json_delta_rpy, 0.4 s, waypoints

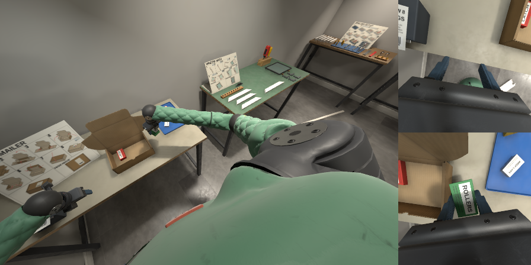R 773 -142 125, 25 8 -96, 33 -94 0, 45. L 581 318 146, 37 0 -93, -1 -100 0, 70. Base. Camera 122 -44 844, 49 -38 -79, -60 -80 1

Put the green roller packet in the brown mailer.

{"right": {"position": {"x": -5.2, "y": 145.1, "z": 2.3}, "rotation": {"roll": 0.0, "pitch": 0.4, "yaw": -15.8}, "grip": 0.31}, "left": {"position": {"x": 0.1, "y": 0.0, "z": -0.1}}, "base": {"forward": 0.1, "left": 0.0, "turn_left": 0.0}}
